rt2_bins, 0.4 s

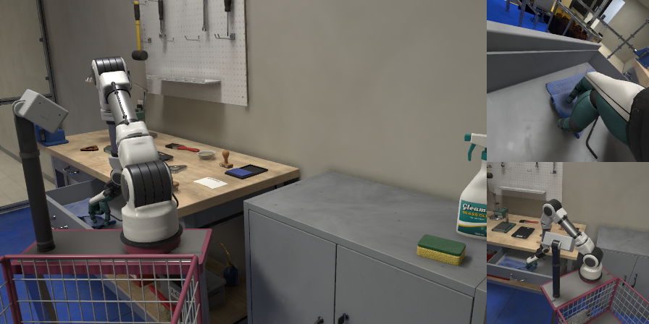R 663 218 28, 2 5 -100, 35 94 5, 24, tips 15 20 124, 15 74 125, 6 44 70, -10 40 66. Camera -821 -439 684, 96 6 -28, 6 -100 -3

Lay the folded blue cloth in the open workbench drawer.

0 128 128 146 128 128 132 196 128 128 128 128 128 128 128 128 131 128 128 128
